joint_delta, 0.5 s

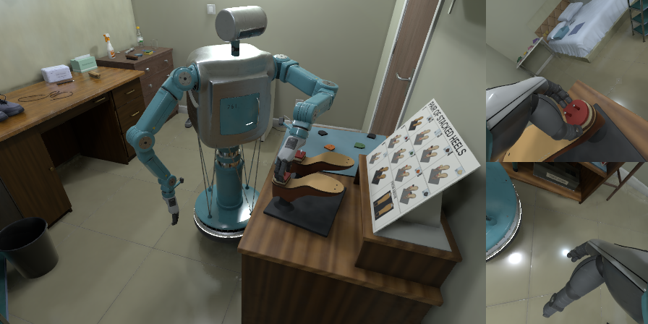R joints 31 51 -116 77 -15 -32 113, 108 -384 426, -49 -14 -86, 86 4 -50, 96, tips 15 -12 123, 21 106 124, 4 106 125. L joints 93 12 -80 72 77 -58 4, 606 -44 900, 0 -1 -100, -56 83 -1, 48, tips 15 -14 124, 24 -76 126, 6 -76 125. Torso joints 220. Base. Camera 1255 -525 1476, -75 37 -55, 44 90 1

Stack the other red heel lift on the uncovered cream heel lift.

Rt500500500i500500500m500500500 L500500500501500500500508t500503500i500496500m500496500 B500500500
